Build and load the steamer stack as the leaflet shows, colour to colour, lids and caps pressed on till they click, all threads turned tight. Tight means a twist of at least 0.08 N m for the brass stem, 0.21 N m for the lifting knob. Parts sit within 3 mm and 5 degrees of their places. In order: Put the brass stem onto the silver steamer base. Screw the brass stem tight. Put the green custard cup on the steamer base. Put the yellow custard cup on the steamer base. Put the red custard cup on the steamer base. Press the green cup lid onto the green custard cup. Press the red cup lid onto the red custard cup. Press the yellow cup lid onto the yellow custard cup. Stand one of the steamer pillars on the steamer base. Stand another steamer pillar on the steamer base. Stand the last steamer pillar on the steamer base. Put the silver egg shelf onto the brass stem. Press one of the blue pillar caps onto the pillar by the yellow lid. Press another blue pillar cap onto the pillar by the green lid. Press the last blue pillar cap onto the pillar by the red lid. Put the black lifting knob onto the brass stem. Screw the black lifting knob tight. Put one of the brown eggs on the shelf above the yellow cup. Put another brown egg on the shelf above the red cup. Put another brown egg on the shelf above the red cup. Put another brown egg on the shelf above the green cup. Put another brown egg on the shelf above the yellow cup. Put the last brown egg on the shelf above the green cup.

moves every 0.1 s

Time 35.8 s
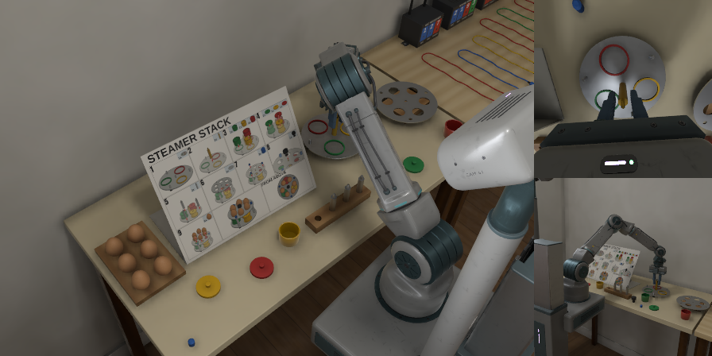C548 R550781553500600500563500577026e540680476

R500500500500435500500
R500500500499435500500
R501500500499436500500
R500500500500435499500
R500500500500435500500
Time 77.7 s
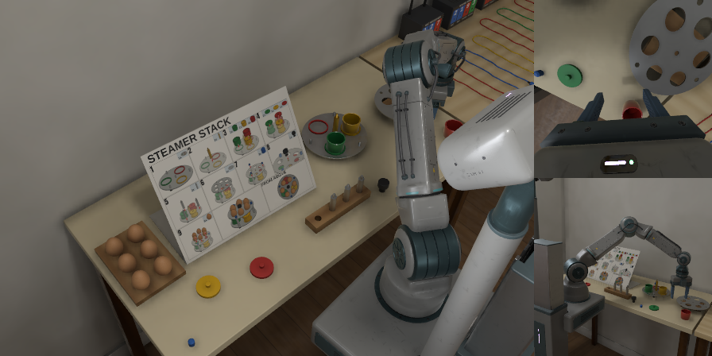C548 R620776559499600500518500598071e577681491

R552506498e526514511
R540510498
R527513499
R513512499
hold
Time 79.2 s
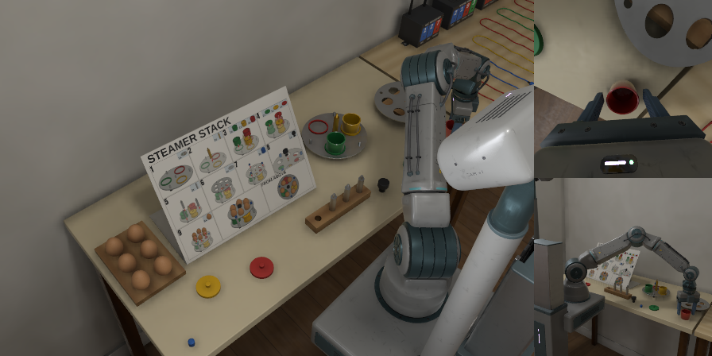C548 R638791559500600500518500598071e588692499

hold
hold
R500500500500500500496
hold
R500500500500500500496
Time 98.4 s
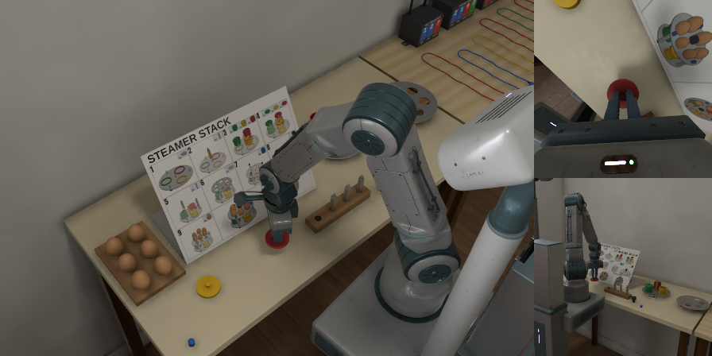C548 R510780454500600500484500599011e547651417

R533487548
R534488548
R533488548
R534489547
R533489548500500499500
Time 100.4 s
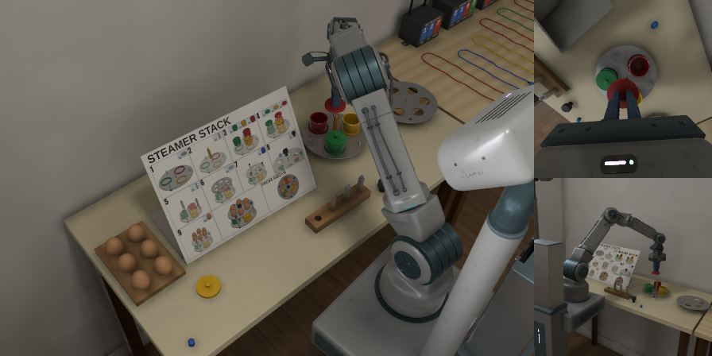C548 R545760553500600499484501599011e546669469

R471526532
R481535522
R490533511501500500500
R496524505
R499513501
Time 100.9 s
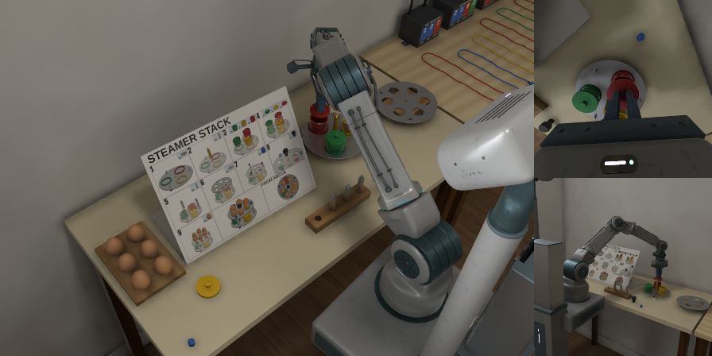C548 R538774561500600500484500599011e541682479

hold
hold
hold
R499505500
R499510500
R499514500
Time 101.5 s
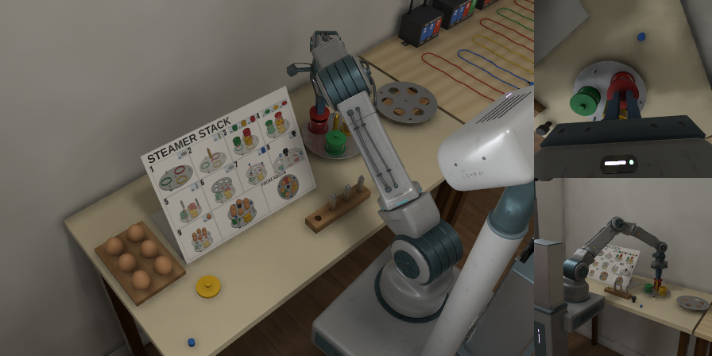C548 R538776561500600500484500599011e540683480

R500513500
R500510499
R500507500
R500506500
R500506500
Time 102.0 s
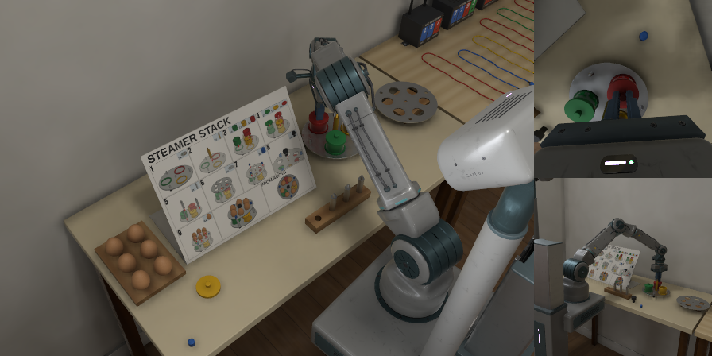C548 R538781561500600500484500599011e540685481

R500508500e496505501
R500510500
hold
hold
R500513500
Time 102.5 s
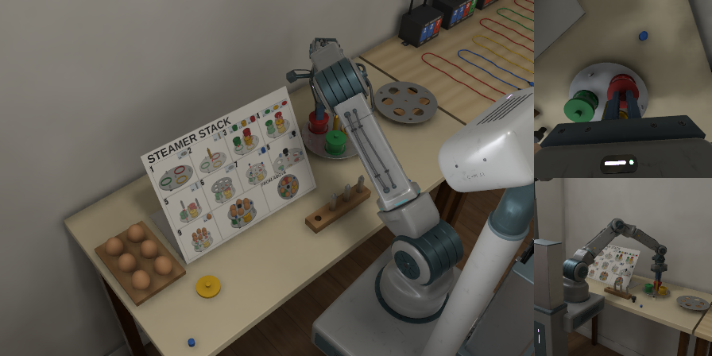C548 R538781561500600501484499599011e539686481

R500515500
R500515500
R500515500
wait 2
R500508500
R500502500500500500500
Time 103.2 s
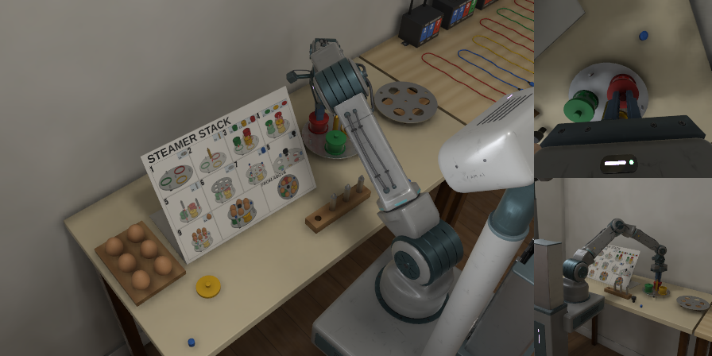C548 R538781561500600501484499599011e539686481

R500500500
R500500500500500500517
hold
hold
hold
R500499500
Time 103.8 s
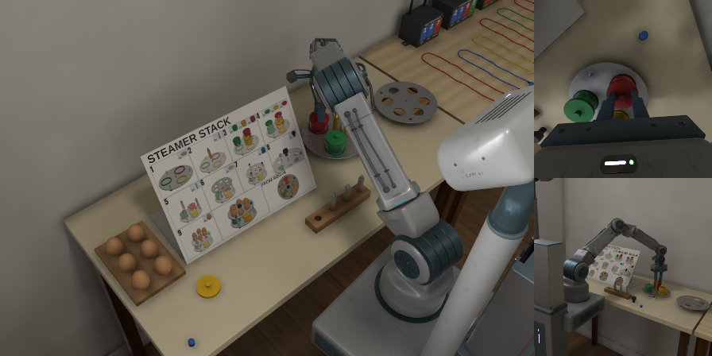C548 R538781561500600501484499599028e539685481

R500495500
R501489499
R501479497
R503471493500499500500
R510466481
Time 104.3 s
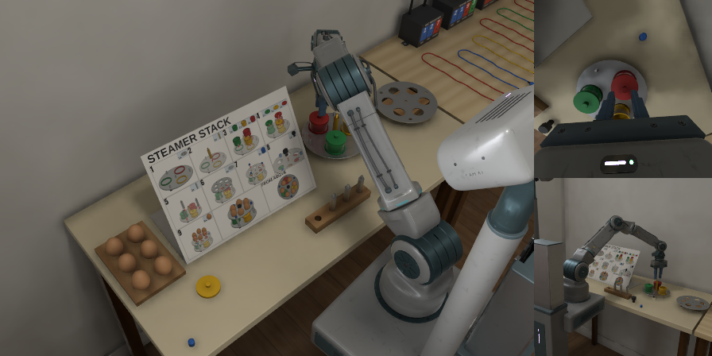C548 R538772559500600501483499599028e540681478

R517467468500498500504
R522477456
R523488450500498500500
R518497446
R510500443
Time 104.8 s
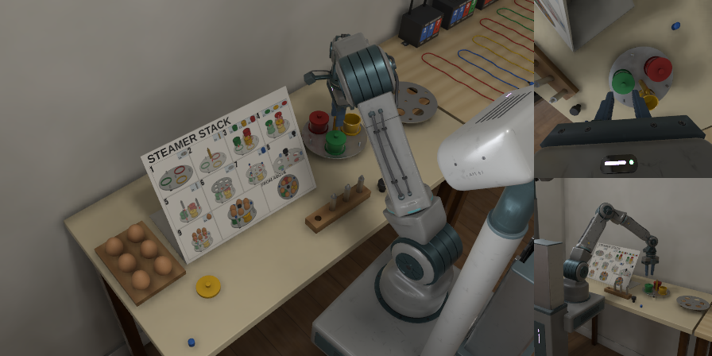C548 R548764536499600501480498598032e547663461

R498501442499499500500
R488502443499498500500
R478502446
R472502449499498499500
R466501452
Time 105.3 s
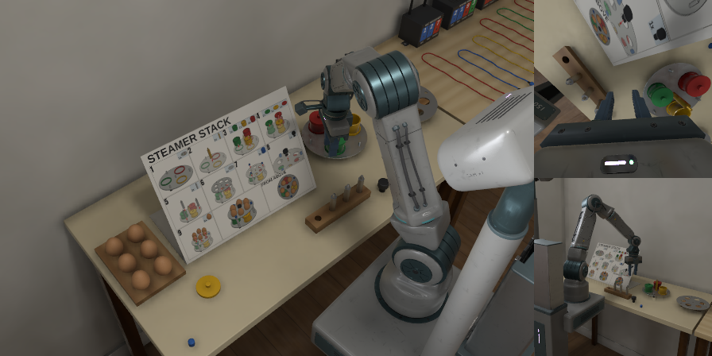C548 R540765509500600501477499597032e552653441

R463501454500498500500
R461501455
R461501455499499501500
R460502456499499500500
R460502456499498500500
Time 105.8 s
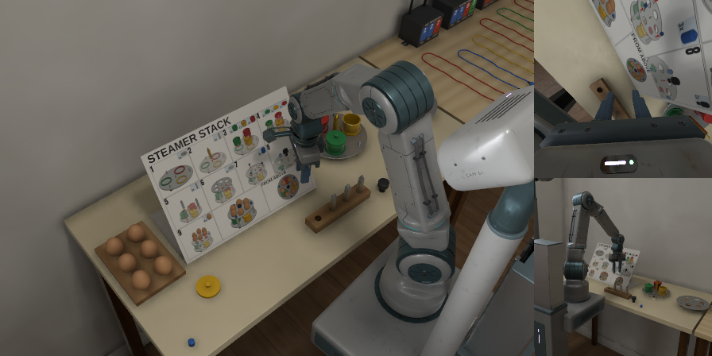C548 R521765486500600501475499597032e555649429

R460501456
R460501456
R460501456500499500500
R460501456500498500500
R460501456
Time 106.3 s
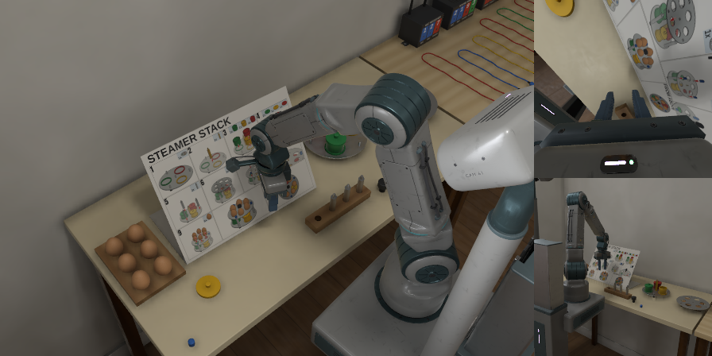C548 R502766463501600501473499596032e552649421

R460501456499498501500e485504482
R460502456
R460502456
R461505457500499500500
R461507457500498500500
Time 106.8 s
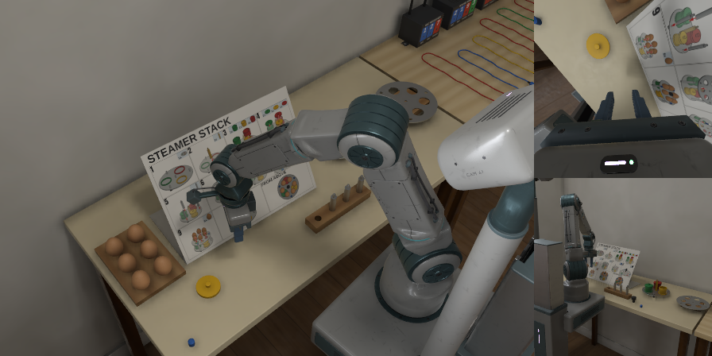C548 R482767441501600501471500596032e544652411

R462514458500498500500
R463520460499498501500
R470528467499498501500
R477532475500498501500
R487531486
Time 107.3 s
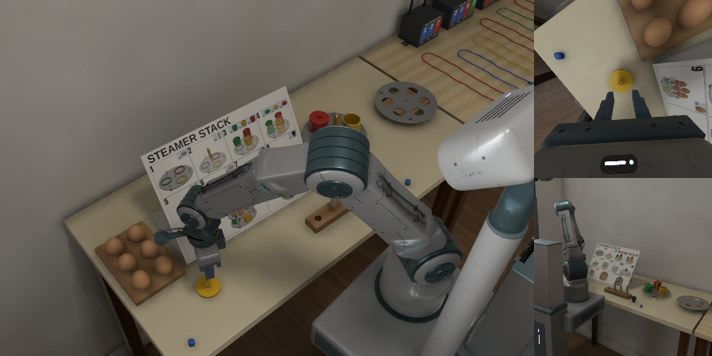C548 R467780424500600500468500595032e530661403

R494524494
R499513499
hold
hold
hold
hold
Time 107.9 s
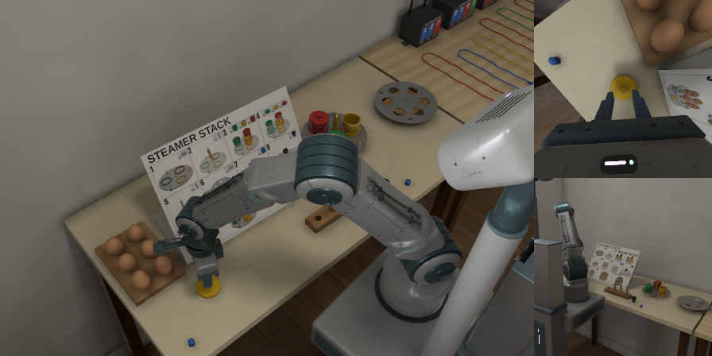C548 R466785424500600500467500595032e526664402

R501506501
R502513501500499500500
R502518501
R501517501
R501515500
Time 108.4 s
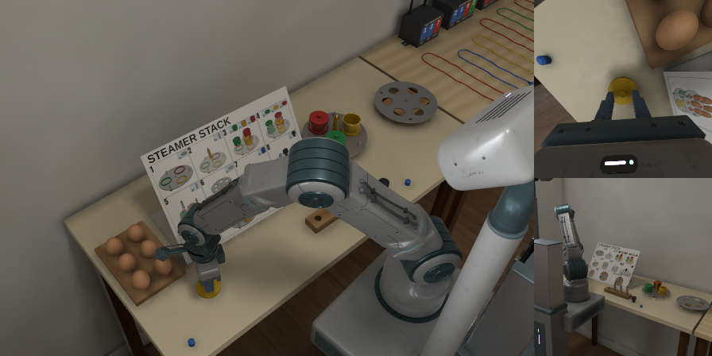C548 R467791424500600500467500594032e523667403

R500511500
R500506500
hold
hold
R500500500500500500468
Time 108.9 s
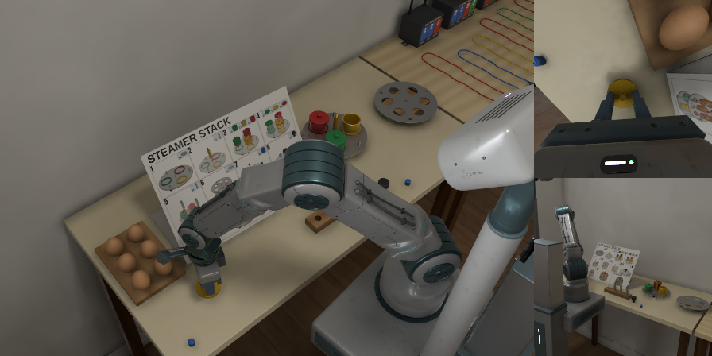C548 R467794424500600500467500594030e521668403

hold
hold
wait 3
R500496500
R501491501
R504482504
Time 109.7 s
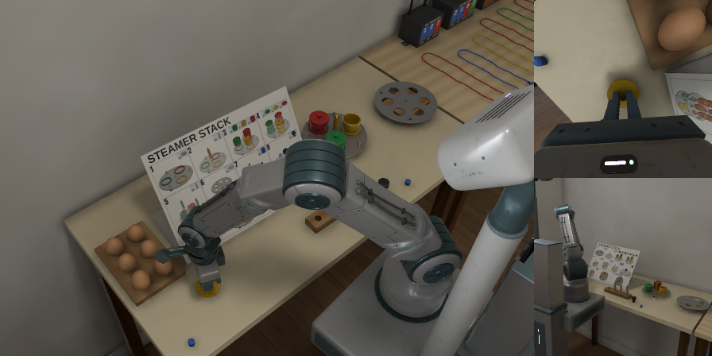C548 R467792424500600500467500594012e522667403

R510476509
R519472519
R529473528
R537477536499501499500
R540482540
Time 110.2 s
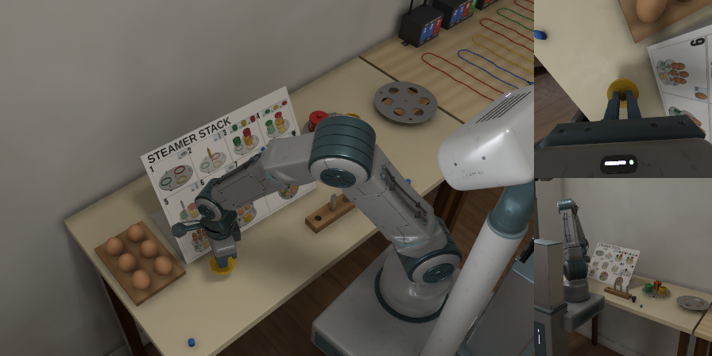C548 R478780434500600500467500594012e533658408

R541487541
R542490541
R542491540
R542491541
R542492541
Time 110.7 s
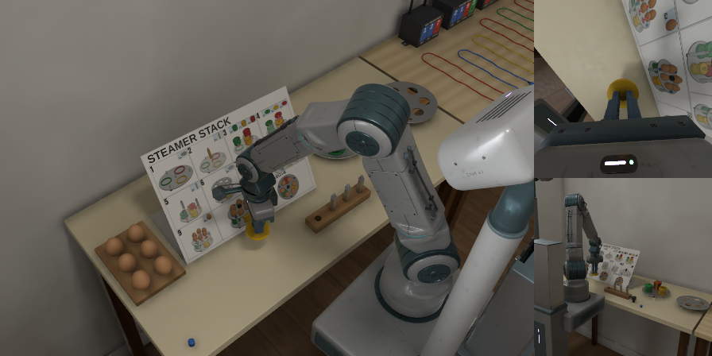C548 R498774455500600499467501594012e546651418

R542492541
R542492541
R542492541
R542492541
R542492541
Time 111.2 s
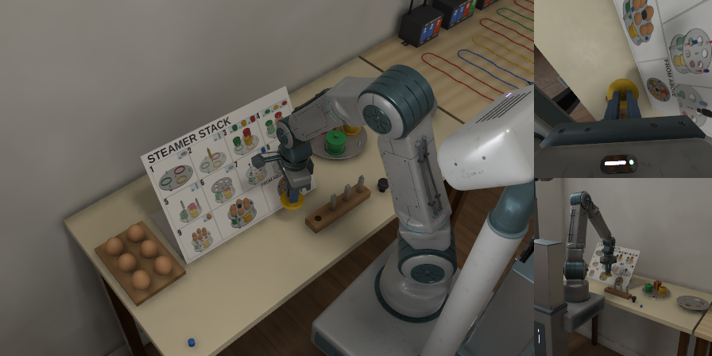C548 R519770476500600499467501594012e554648426

R541492542
R540492543
R538492544
R536492545
R534492547
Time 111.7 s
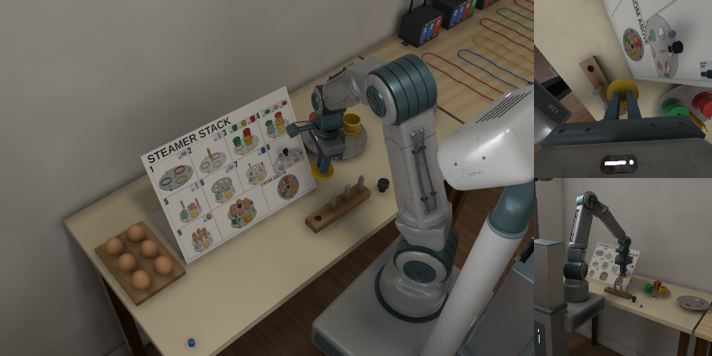C548 R538766498500600499467501594012e557649435

R532492548
R530491550501500499500
R527491552
R523492553
R520493554
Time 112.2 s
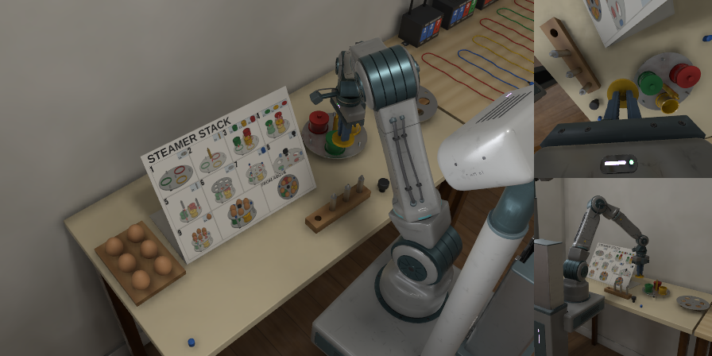C548 R552762523500600500467500594012e553655450

R517494555
R516496556
R515503556
R514511553
R511523544
